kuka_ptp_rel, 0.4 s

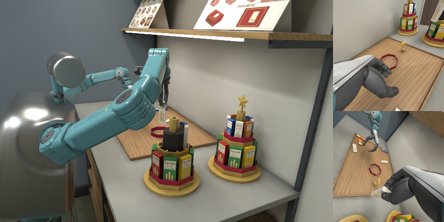R joints 146 41 -94 93 118 -73 4, 526 -127 278, 3 -2 -100, 61 79 0, 10, tips 15 35 124, 22 59 125, 4 60 125. L joints 119 64 -85 103 113 -72 28, 515 230 137, -34 -34 -88, -90 38 20, 42, tips 15 -18 125, 21 -75 126, 4 -76 125. Torso joints 161. Base. Camera 109 -1007 568, 42 85 -32, 90 -44 3

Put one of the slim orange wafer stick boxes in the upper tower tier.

R: PTP_REL {A1 -0.25, A2 -6.15, A3 0.06, A4 -18.13, A5 3.10, A6 -16.26, A7 -12.94}
R: GRIP(0.0)
R: SET_thumb({thumb_x 0.1, thumb_y -0.8, thumb_z 1.1})
R: SET_index({index_x -0.4, index_y -1.2, index_z -0.8})
R: SET_middle({middle_x -0.1, middle_y -0.9, middle_z -0.7})
L: PTP_REL {A1 0.45, A2 12.65, A3 0.04, A4 9.16, A5 -13.73, A6 -2.65, A7 3.95}
